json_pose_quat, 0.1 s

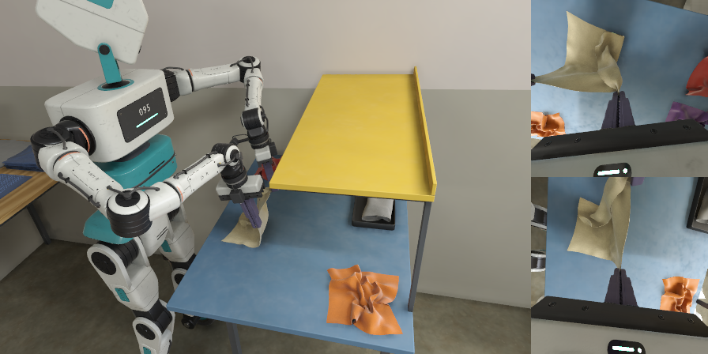R 464 -3 125, 18 16 -97, 97 11 20, 2. L 447 197 125, 20 2 -98, -43 90 -6, 3. Base. Camera 887 -815 841, -36 77 -52, 92 37 -9
{"right": {"position": [0.464, -0.003, 0.125], "rotation": [0.014, 0.657, 0.744, 0.119], "gripper": 0.002}, "left": {"position": [0.447, 0.197, 0.125], "rotation": [0.099, -0.222, 0.970, -0.010], "gripper": 0.003}, "base": [0.000, 0.000, 0.000]}

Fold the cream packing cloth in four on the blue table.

{"right": {"position": [0.488, -0.001, 0.101], "rotation": [0.027, 0.658, 0.741, 0.131], "gripper": 0.000}, "left": {"position": [0.470, 0.200, 0.102], "rotation": [0.114, -0.252, 0.961, -0.019], "gripper": 0.000}}
